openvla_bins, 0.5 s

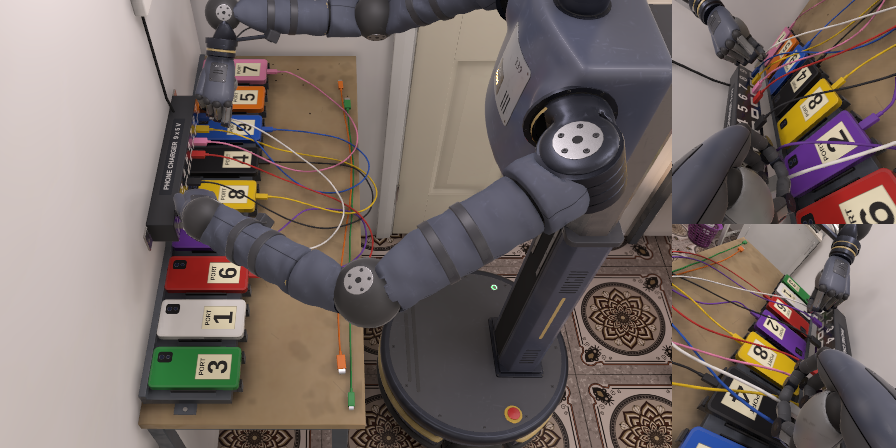R -234 -220 1399, -8 61 79, -7 79 -61, 0, tips 18 40 107, 20 53 108, 7 45 63, -10 43 55, -22 42 50. L -260 13 1255, -28 54 79, 12 84 -53, 0, tips 17 -41 107, 19 -53 108, 6 -46 62, -10 -44 55, -22 -42 50. Base. Camera 1144, 0 -58 -82

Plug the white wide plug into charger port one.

128 128 128 128 128 128 0 128 128 128 128 128 128 128 128 128 128 128 128 128 128 128 133 129 129 104 130 122 0 127 134 133 127 122 133 128 128 128 128 128 128 128 128 128 128 128 128
